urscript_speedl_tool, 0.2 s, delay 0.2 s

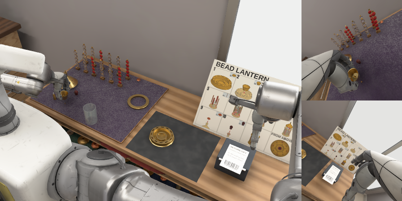R 317 617 568, 0 100 0, 50 0 86, 104, tips 9 -10 133, 25 112 135, 6 113 135, -11 113 131. L -395 883 1030, 0 100 0, -18 0 -98, 37, tips 14 -23 134, 25 -75 135, 7 -76 136, -11 -44 65. Base. Camera 939, 1 67 75, 100 -2 0

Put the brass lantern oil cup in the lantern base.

speedl(in_tool([-0.002, 0.003, 0.002, 0.00, 0.00, 0.00]), a=5) # right
rq_move(0) # right
set_thumb([0.000, 0.000, 0.000]) # right
set_index([0.000, 0.000, 0.000]) # right
set_middle([0.000, 0.000, 0.000]) # right
set_ring([0.000, 0.000, 0.000]) # right
speedl(in_tool([0.247, 0.063, -0.111, 0.00, 0.00, 0.00]), a=5) # left
rq_move(201) # left
set_thumb([-0.005, -0.003, 0.000]) # left
set_index([0.000, 0.000, 0.000]) # left
set_middle([0.000, 0.000, 0.000]) # left
set_ring([0.000, -0.004, -0.014]) # left
set_base([0.000, 0.000, 0.00])
